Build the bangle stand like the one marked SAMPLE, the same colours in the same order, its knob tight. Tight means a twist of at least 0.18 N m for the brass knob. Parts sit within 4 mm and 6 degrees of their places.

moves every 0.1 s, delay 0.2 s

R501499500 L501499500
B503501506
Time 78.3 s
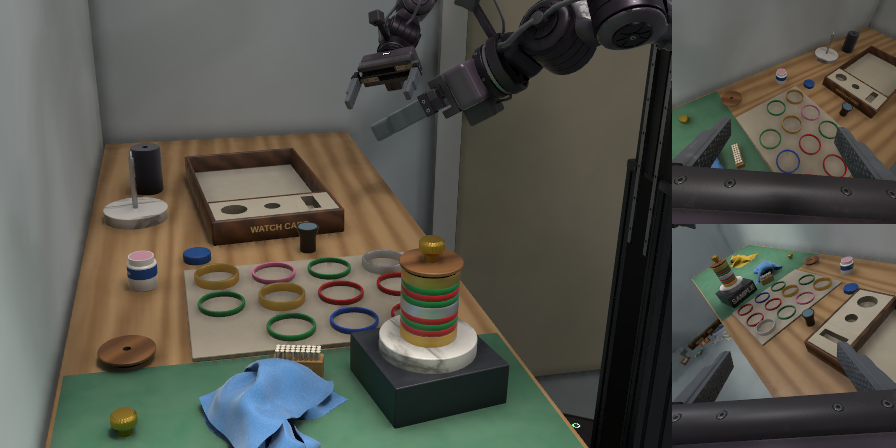C522 R519595642475542413410524537110e592513723 L519568503426554540548501588110e640540498

B511505520
B521511537
B528515551
B532517559
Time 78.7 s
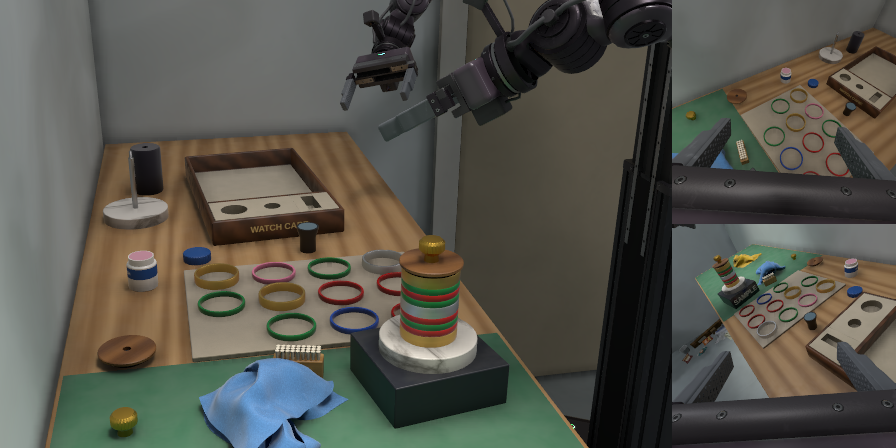C522 R515594637478541411409524533110e587513721 L521567498424554537545502589110e641539497

B532517559
B528515551
B521510537
B510505520
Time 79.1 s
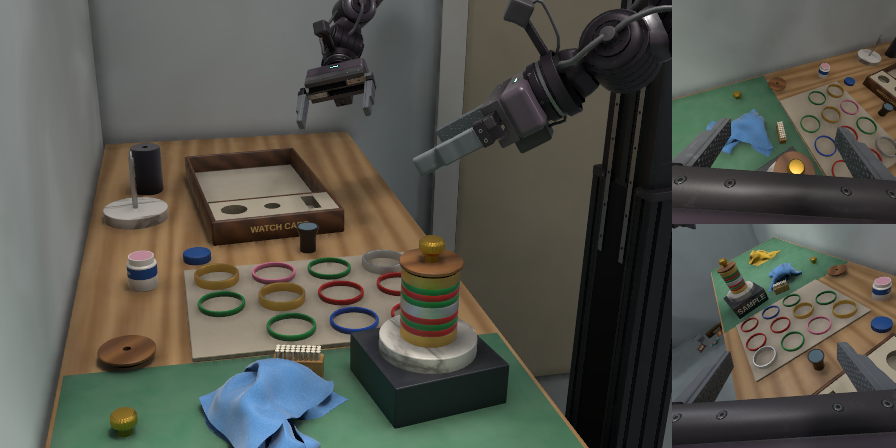C522 R497595606495542409405525517110e555513704 L527568470419554523528501596110e646539492

L504497506
hold
hold
hold
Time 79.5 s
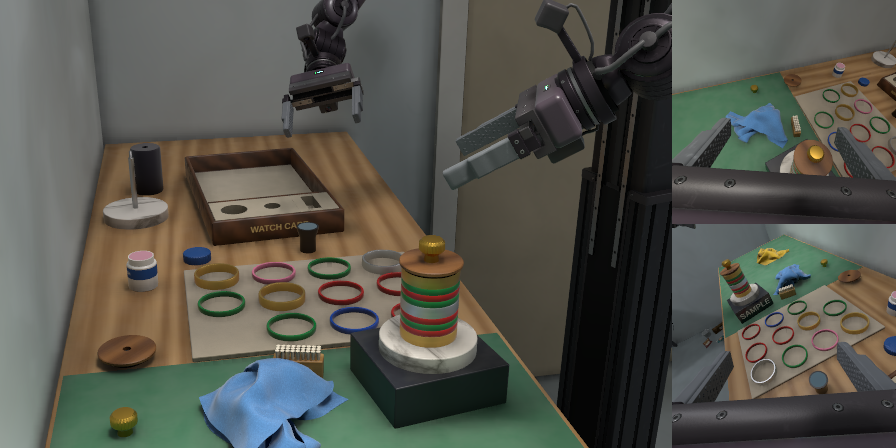C522 R494594598499542409404524512110e542512696 L532568463418554519523501597110e650539491

hold
hold
hold
hold
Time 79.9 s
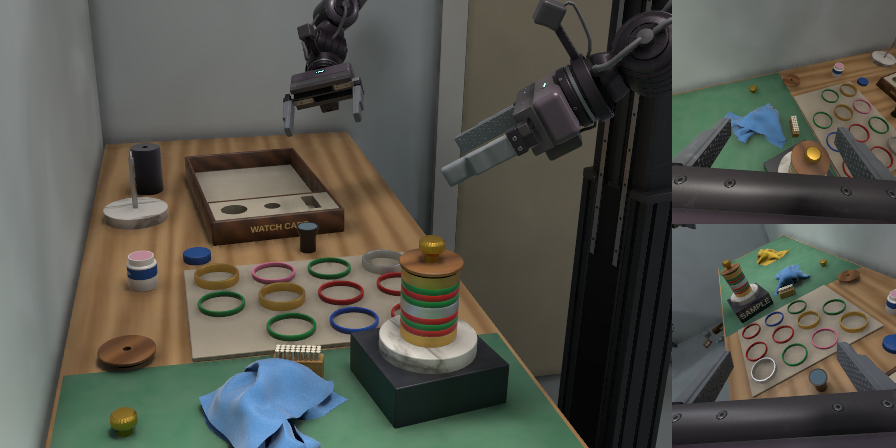C522 R494595598499542409404525512110e543513696 L531568463418554519523501597110e649540491

hold
hold
R499500500
R493502500502502500500
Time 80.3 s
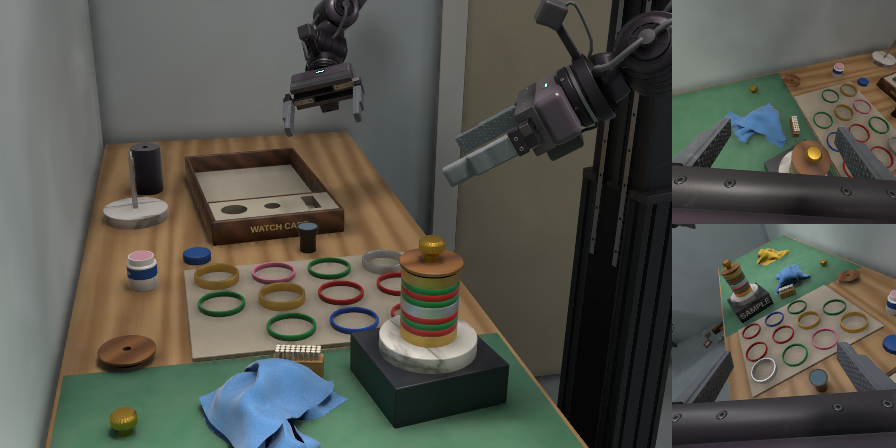C522 R494594598499542409404524512110e543513696 L531567464418554519523501597110e649539491

R484505501505506500500
R474508503507510501500
R463510505509513501500e495507495
R453510507511517501500e491508493
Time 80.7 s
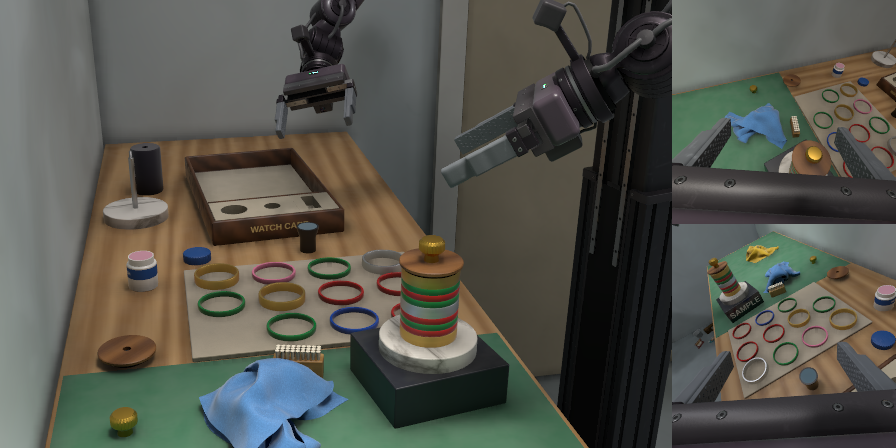C522 R489596598494546411405524519110e542514695 L531568463418554519523501597110e649539491

R445508510512521501500e493509493
R441505514512525501500e492510492
R438500517511528501500e491511490
R438495521510530502500e489511489
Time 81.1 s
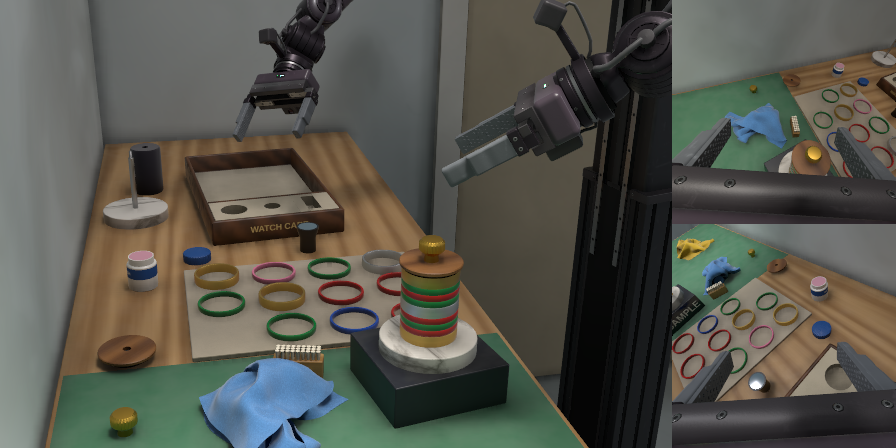C522 R466601602470559426414517548110e540517692 L531568463418554519523501597110e649539491

R440490524508531502500e488510488
R445486526507531502500e487510487
R452482527505530502500e487508487
R460480526503528503500e487506488
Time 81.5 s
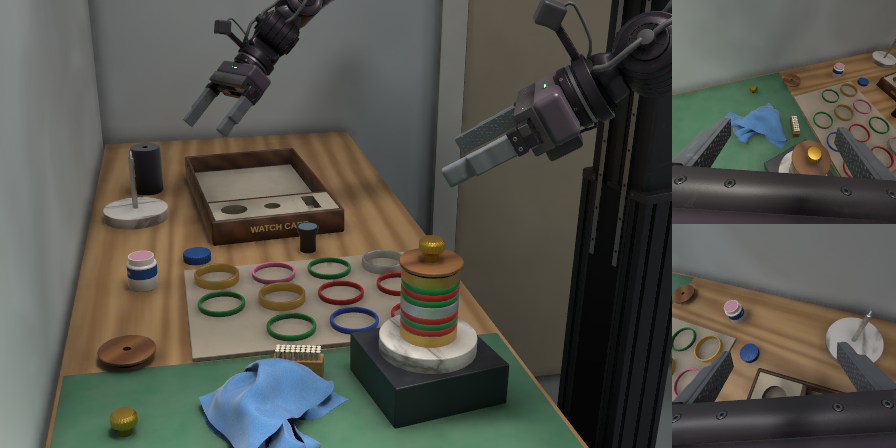C522 R439598611441567455445506583110e535522688 L531567463418554519523501597110e649539491

R468481523502525503500e488505489
R476482519502521503500e489505490
R483484515501516502500e491504491
R490488510500511501500e493503493
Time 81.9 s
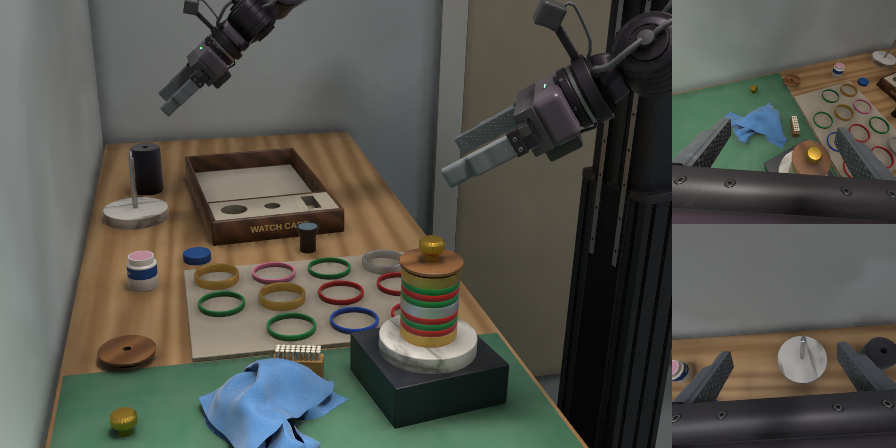C522 R421590621426566486482501598110e530524683 L531568463418554519523501597110e649539491

R495493506500506501500e496502496
hold
hold
hold
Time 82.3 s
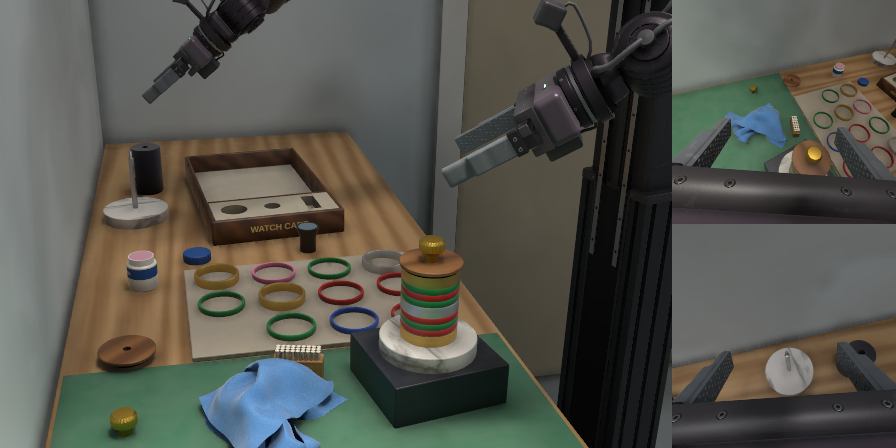C522 R417586625424565497496500600110e527525681 L531568463418554519523501597110e649540491

R501499500
hold
R502498500
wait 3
R501500500 L501499500
R501502500
R501505500e499508498 Le499505497
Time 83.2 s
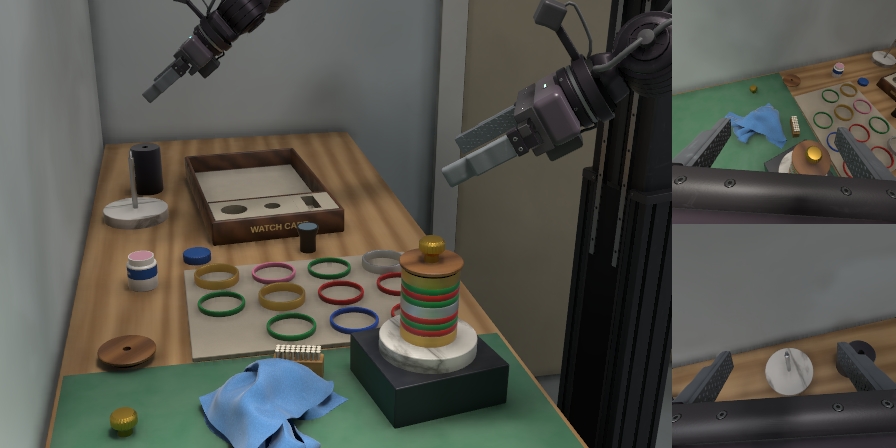C522 R417586625424565497496500600110e527525681 L531568463418554519523501597110e649540491

R501508501e499512499 Le499509496
R501511501e499514499 L501498501e498511495
R501512500e499515498 Le498512494
R501516500e499518498 Le498513493
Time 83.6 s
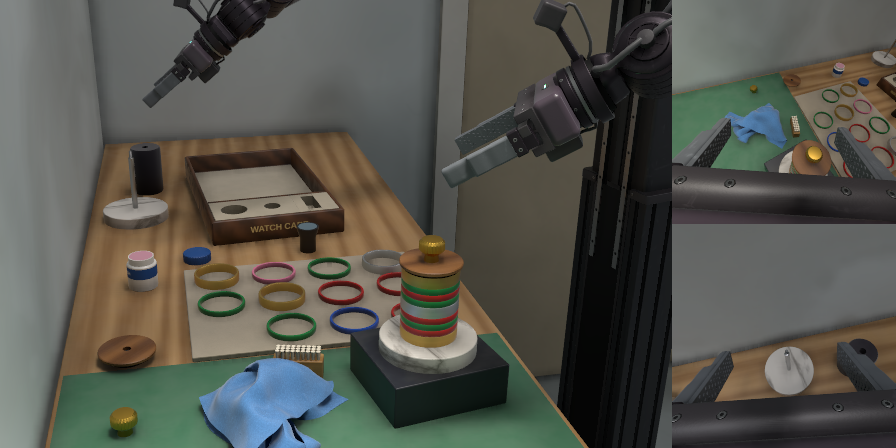C522 R417589625424565497496500600110e527528681 L531568463418554519523501597110e649542490

R501517500e499519498 Le498515493
R501518500e499520499 Le497516492
R501519501e499521499 Le497516491
R501519501e499522499 Le497516491
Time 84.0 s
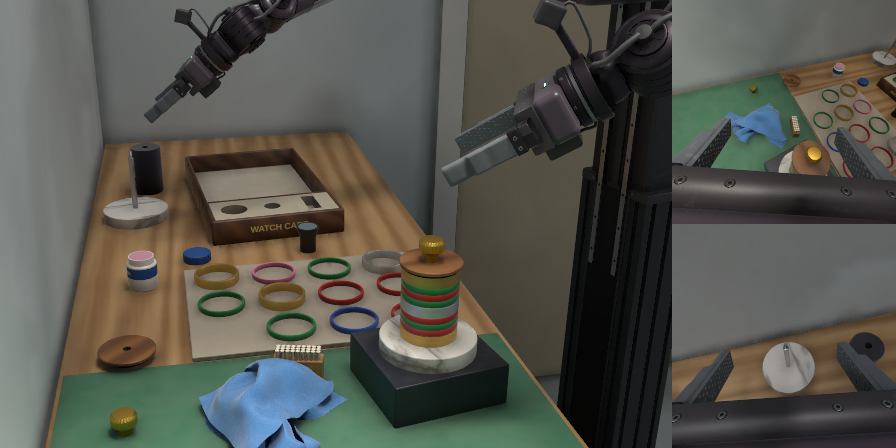C522 R417596625424565497496500600110e527535680 L531567463418554519523501597110e649547488

R501519501e499522498 Le496516491
R501519500e499521498 Le496515491
R501518500e499520498 Le496514491
R501517500e499519499 L501500500e496513491
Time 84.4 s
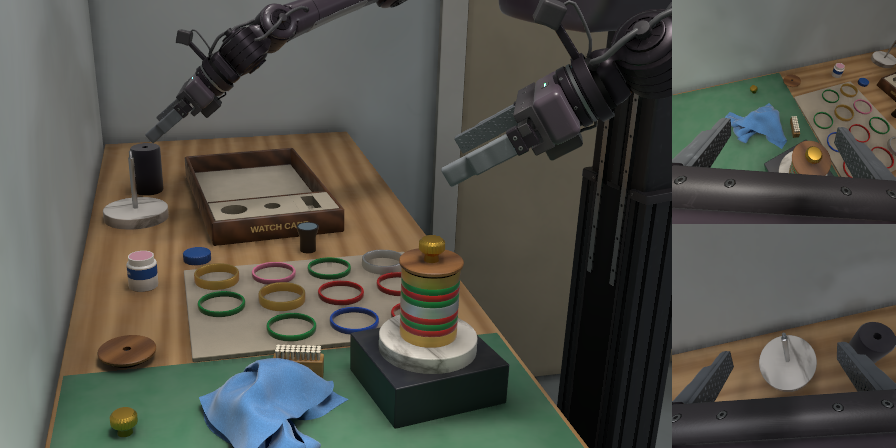C522 R417605625424565497496500600110e527544681 L531567463418554519523501597110e648555485

R501515501e499517499 Le497511491
R501512501e499515499 Le497509493
R501509500e499512498 Le497507494
R502507500e499509498
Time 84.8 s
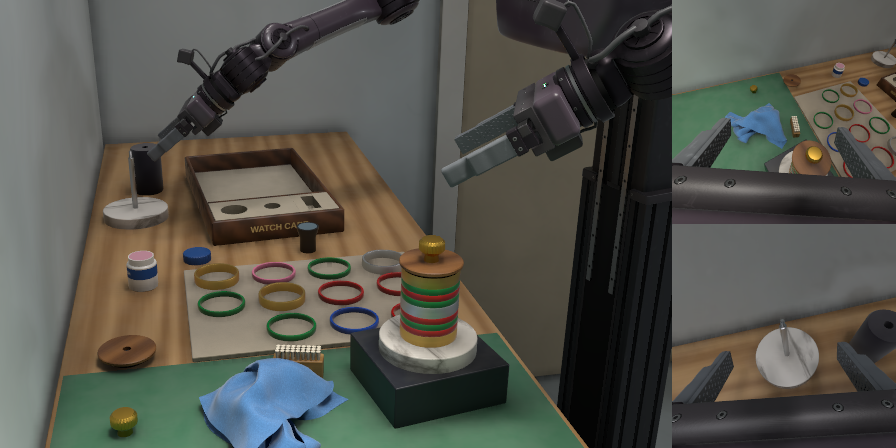C522 R417613625424565497496500600110e527552681 L531568463418554519523501597110e647561481

R502505500e499506498
R501502501
hold
hold
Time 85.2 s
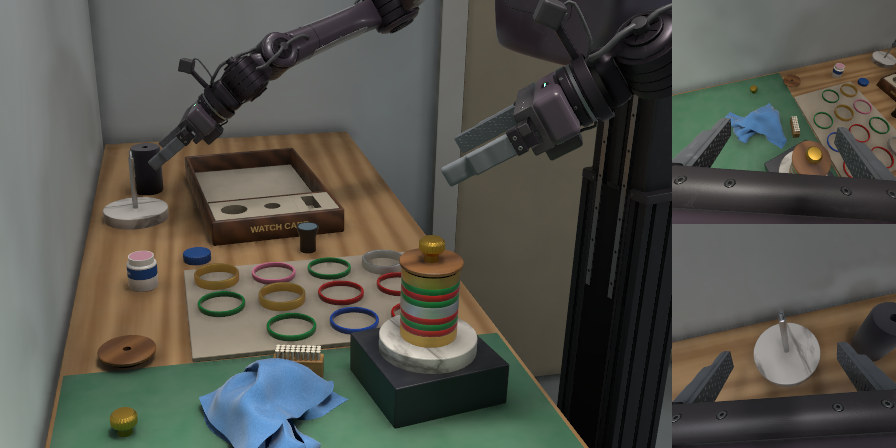C522 R417617625424565497496500600110e527556681 L531567463418554519523501597110e646563480

hold
R496502500500501500460
R490506500500501500460
R483512500500500500460
R478516500
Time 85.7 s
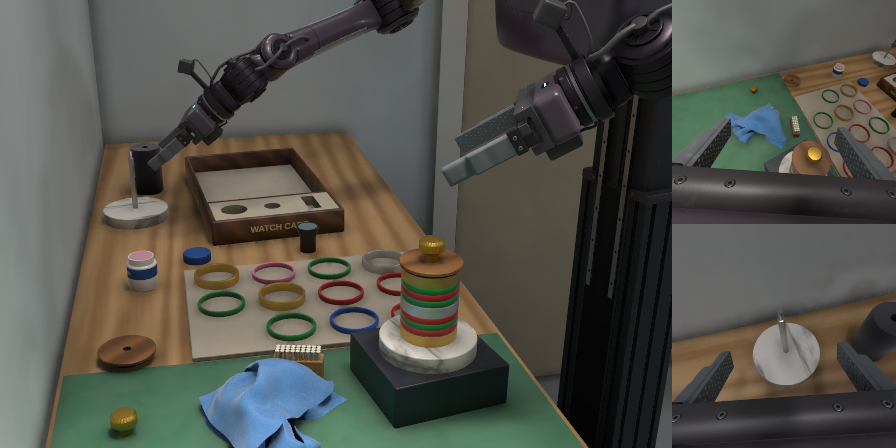C522 R416617625424564497497500600110e527556680 L531567463418554519523501597110e646563480

R477516499500500501460
R479515500500500501469
R483513501
R488512500500500500500 L502500501
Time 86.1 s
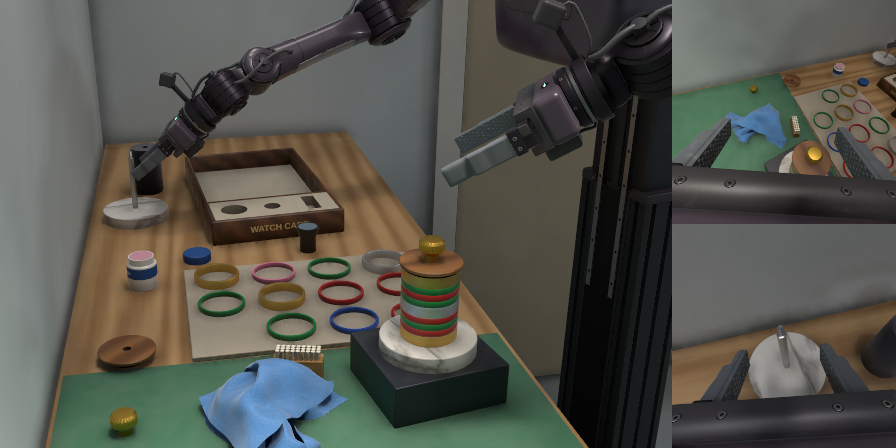C522 R407624624423564497497500600067e522561672 L531567463418554519523501597110e646563480

R492510500
R494508500
R497504501
hold
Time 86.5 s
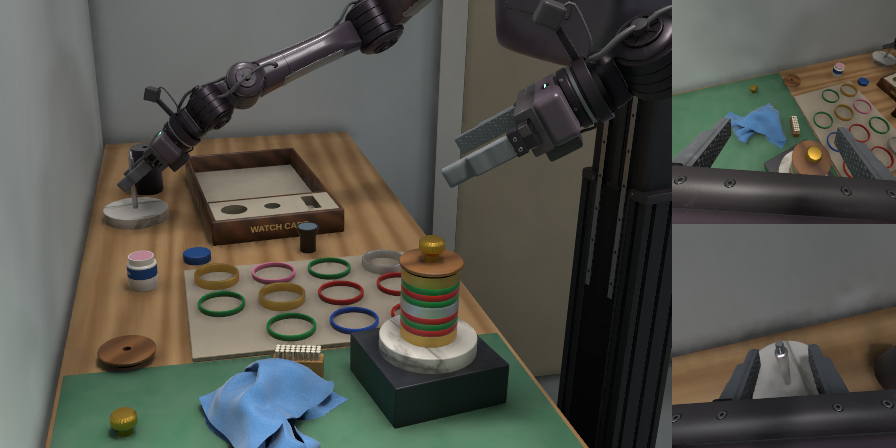C522 R401630624424564497496500600051e518563665 L531568463418554519523501597110e647563480

hold
R501499501500500500460
R501499501500500500460
R501499500500500500460
R501499500500500500460
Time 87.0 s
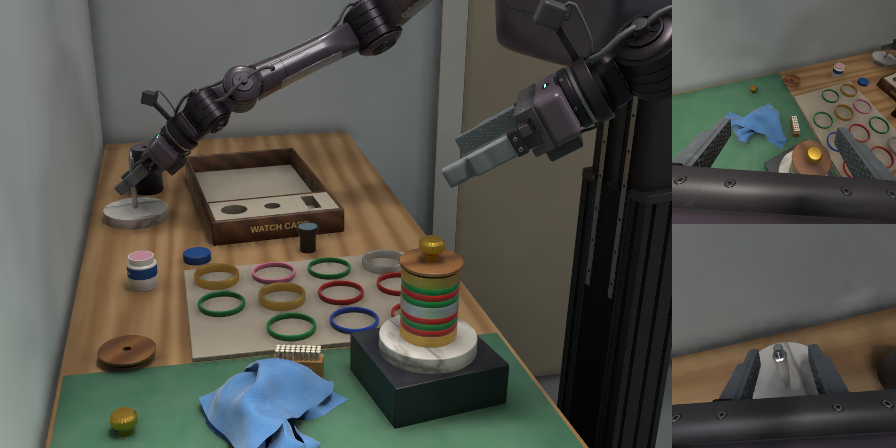C522 R400631624424564497496500600051e518563663 L531568463418554519523501597110e647563480

R501499500500500500472
hold
hold
hold
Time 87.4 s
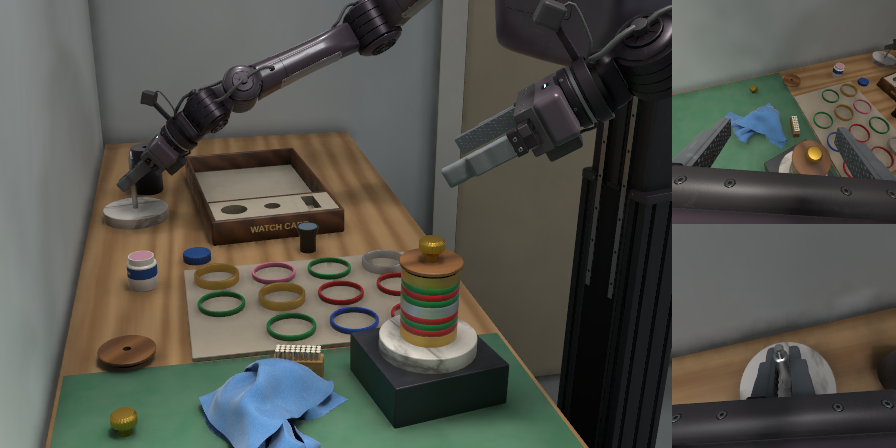C522 R400631624424565497496500600011e518563663 L531568463418554519523501597110e646563480

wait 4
R501494500
R502489498
R507488490
R513491481
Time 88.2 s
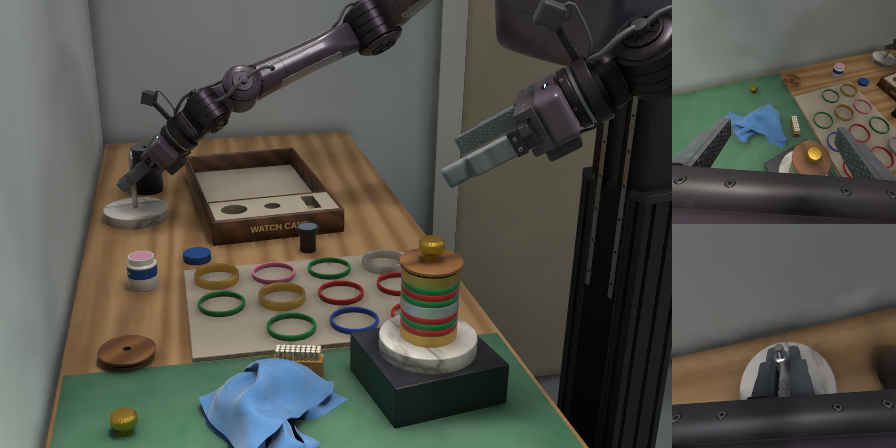C522 R400631624424565497496500600010e518563664 L531568463418554519523501597110e646563480

R517493476
R516494475
R516496475
R516498475
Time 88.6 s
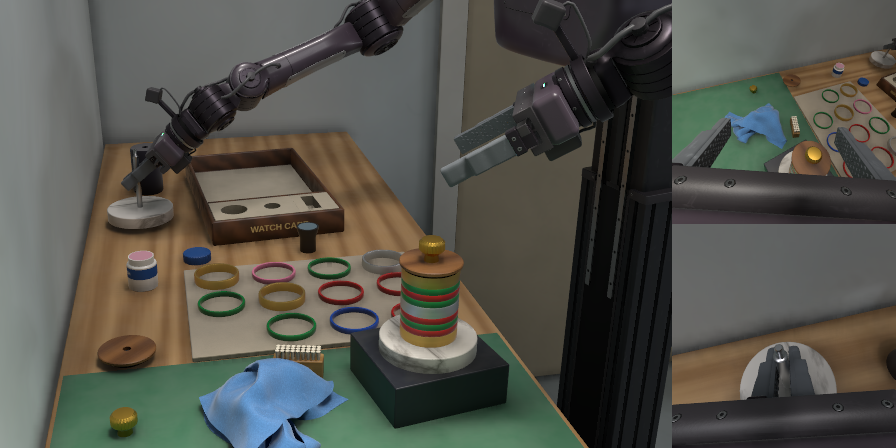C522 R404628617424565498497500600010e519564665 L531568463418554519523501597110e647563480

R516497476
R517497476
R517497476e502508491
R516499476
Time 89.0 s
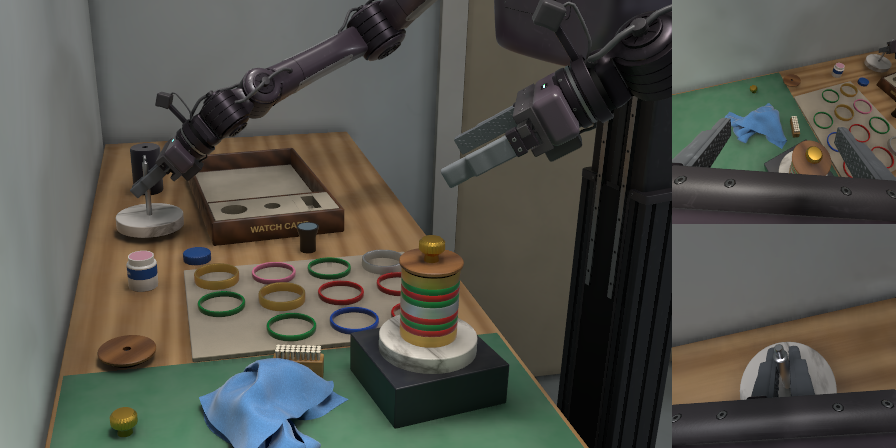C522 R411628606424565498497500600010e520566663 L531568463418554519523501597110e647563480

R512501483
R507502490
R504505496
R501506500500500500525
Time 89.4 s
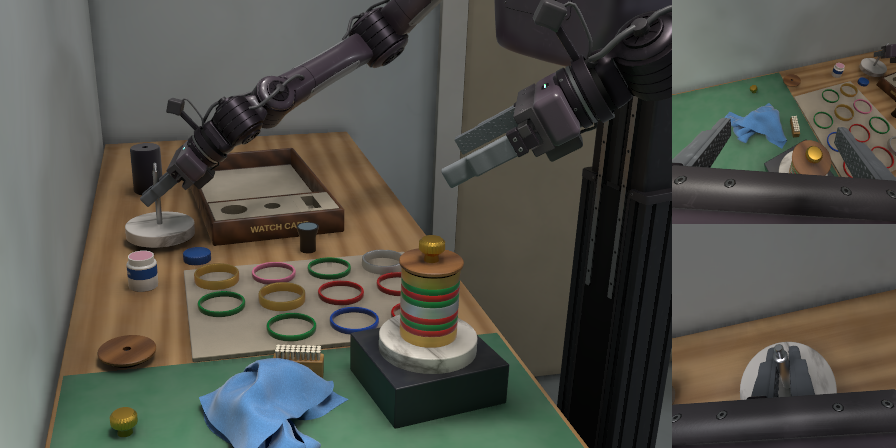C522 R417628596424565498497500600010e521568660 L531568463418554519523501597110e647563480

R501504501
hold
hold
hold
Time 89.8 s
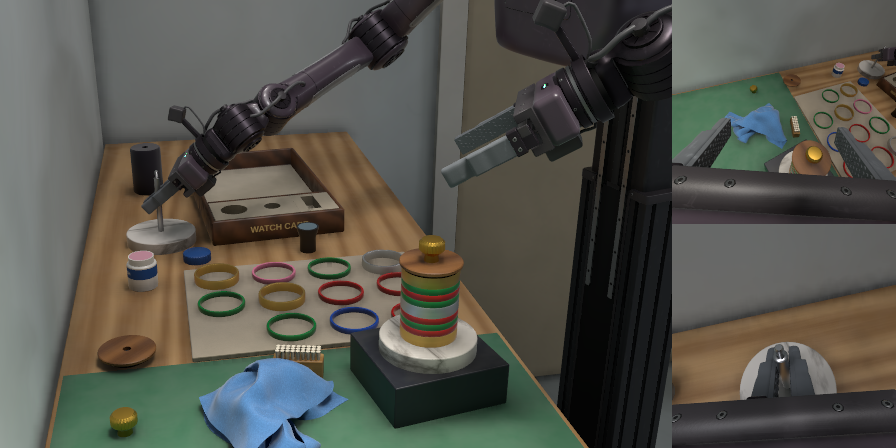C522 R417631595424565498497500600010e520569659 L531568463418554519523501597110e647563480

hold
hold
hold
hold
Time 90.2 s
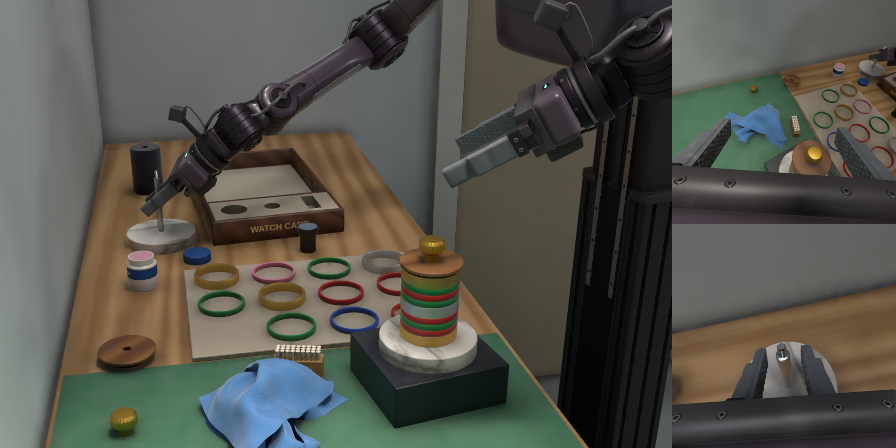C522 R418631595424564498497500600035e520569659 L531568463418554519523501597110e647563480

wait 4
R501500502
hold
hold
hold
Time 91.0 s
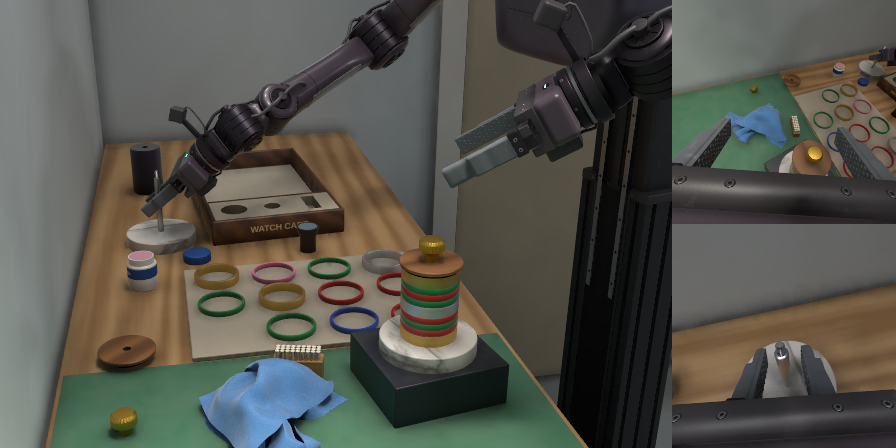C522 R418631595424565498497499600035e521569659 L531568463418554519523501597110e646563480

R507494501
R515488501
R525480503
R532472506500500501540
R531471517500501501540
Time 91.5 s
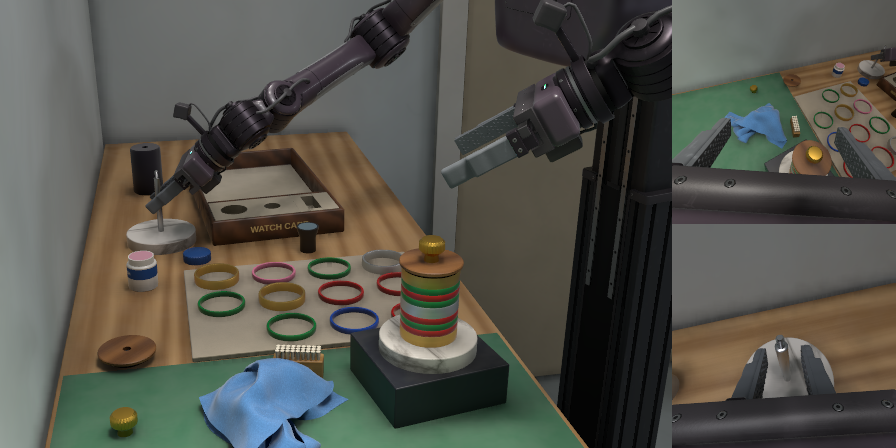C522 R421629595424565498496500600035e522568661 L531568463418554519523501597110e646563480

R523474530500502500540
R506484541500502499540
R492494549500502500536e512486522
R485500551500502500500
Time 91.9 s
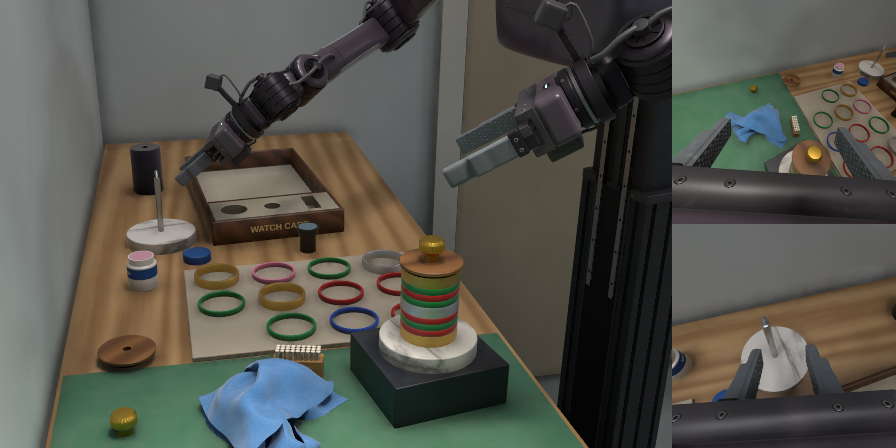C522 R433617603423564499498500600052e528562675 L531568463418554519523501597110e646563480

R483501550500502500500
R483500550500503500500
R483501550
R483501550500502500500
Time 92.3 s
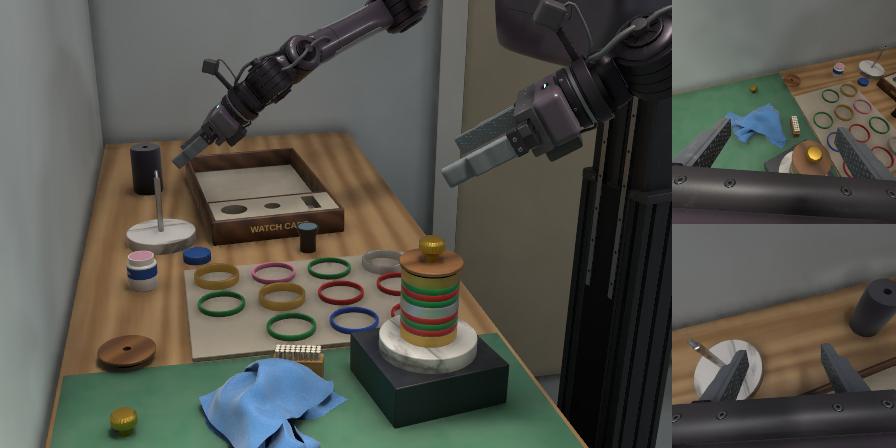C522 R427616624423564501501500600083e532555684 L531568463418554519523501597110e646563480

R484501549500503500500
R485501547
R485501545500502500500e500496502
R489501534
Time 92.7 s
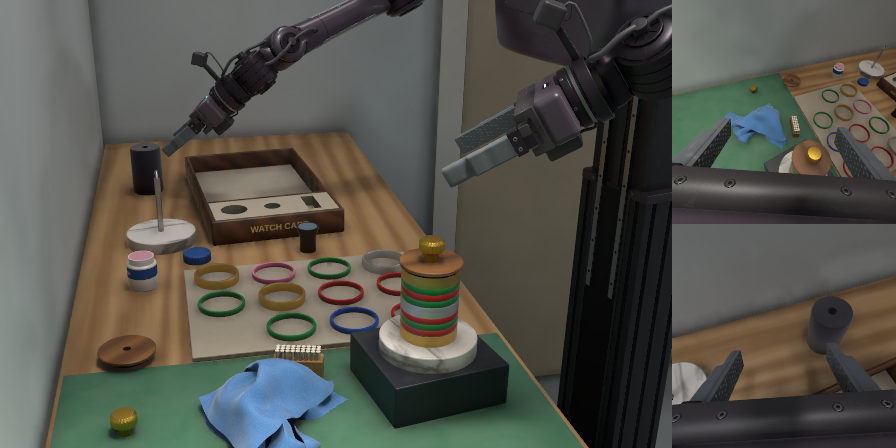C522 R419617646424564504504500600088e532548689 L531568463418554519523501597110e646563480

R494501521500501500500
R498499510500501500500
hold
hold
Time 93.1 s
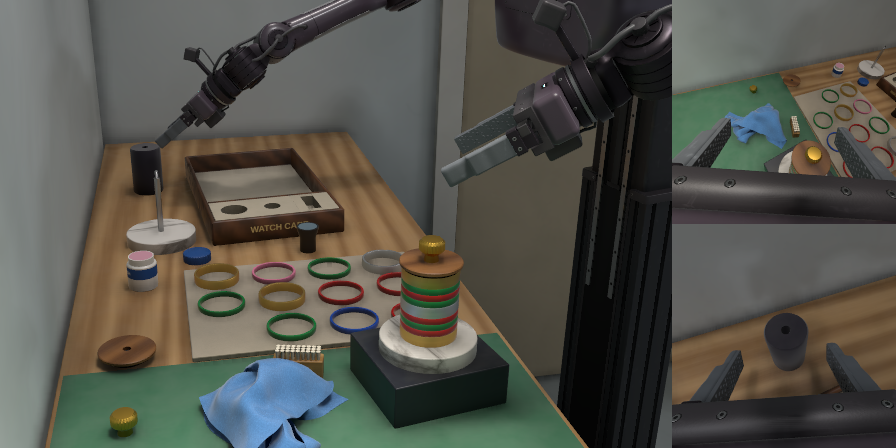C522 R414618661424565505506500600088e532546690 L531568464418554519523501597110e646563480

hold
hold
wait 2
R501499499
hold
